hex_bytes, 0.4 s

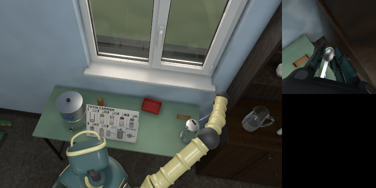R 670 1484 892, 21 97 13, 51 0 -86, 29. Base. Camera 1735, 3 82 57, 100 -4 0

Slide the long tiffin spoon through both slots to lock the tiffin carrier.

7D180187E800800800FFF800800800
